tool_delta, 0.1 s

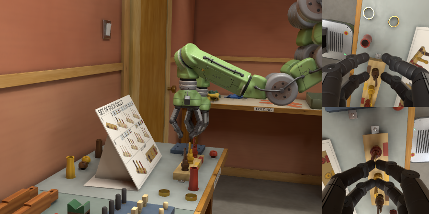R 148 344 1575, -8 100 1, 95 8 -32, 0, tips 18 -6 147, 18 7 147, -18 6 147, -18 -7 147. L 92 293 1313, 0 100 -1, -100 0 10, 19, tips 19 17 146, 18 -18 147, -18 -18 146, -18 17 146. Base. Camera 1301, 0 15 99, 100 -3 0

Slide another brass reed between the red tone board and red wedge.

R500498506496500500500t500504498i500494497m500494497r500506498 L500500500500500500501t500500500i500500500m500500499r500499500 B500500500
